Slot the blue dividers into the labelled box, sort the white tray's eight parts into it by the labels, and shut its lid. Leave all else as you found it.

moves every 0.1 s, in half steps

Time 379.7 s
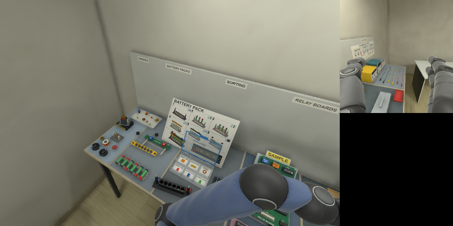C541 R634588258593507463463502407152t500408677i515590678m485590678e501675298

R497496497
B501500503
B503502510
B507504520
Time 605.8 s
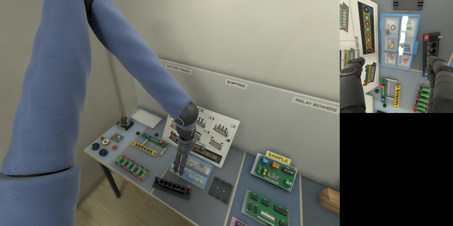C541 R524669368511597520452523415152t500409677i515590678m485589678e445502365

R508466480508500494500
R503484491e503494491
Re507500499
R500498497
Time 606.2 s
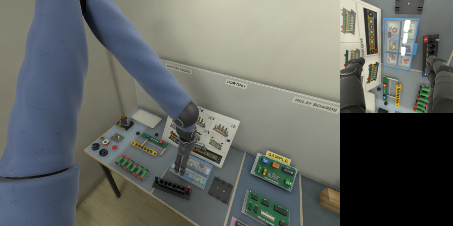C541 R525666367513597522452525416152t500409677i515590678m485589678e445499362

hold
hold
hold
hold
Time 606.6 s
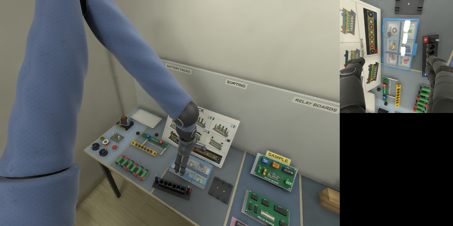C541 R525666367513597522452525416152t500409677i515590678m485589678e445499362

hold
hold
hold
hold
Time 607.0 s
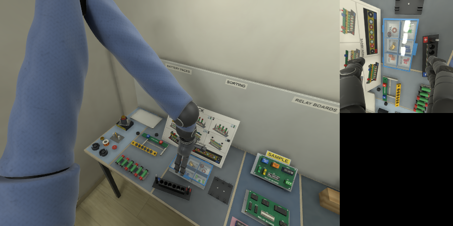C541 R525666367513597522452525416152t500409677i515590678m485589678e445499362

done
